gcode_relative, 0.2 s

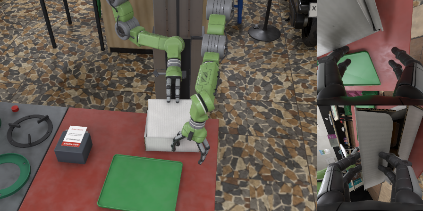R 448 0 158, 83 1 -56, -56 0 -83, 41, tips 18 -29 147, 18 28 146, -18 27 146, -18 -29 147. L 642 71 63, 9 -17 -98, 42 90 -12, 99, tips 18 58 147, 18 -57 147, -18 -58 147, -18 58 147. Base. Camera 1581 69 1179, -73 -9 -68, -8 100 -4

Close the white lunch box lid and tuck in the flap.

T1 G91 G1 X-3.2 Y0.2 Z-13.5 A0.2 B-4.0 C-0.1 S41.0
T2 G91 G1 X0.0 Y0.0 Z0.0 A0.0 B0.0 C0.0 S100.1
